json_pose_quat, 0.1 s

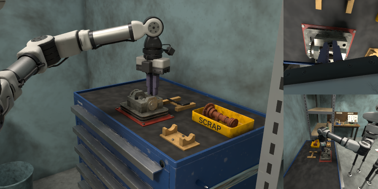R 792 -121 1040, 0 0 -100, -6 -100 0, 12. Base. Camera -35 -618 1357, 79 52 -32, 55 -84 -1
{"arm": {"position": [0.792, -0.121, 1.040], "rotation": [0.001, 1.000, -0.031, 0.001], "gripper": 0.012}, "base": [0.000, 0.000, 0.000]}

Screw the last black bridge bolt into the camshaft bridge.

{"arm": {"position": [0.791, -0.122, 1.040], "rotation": [0.001, 0.964, -0.264, 0.001], "gripper": 0.027}}
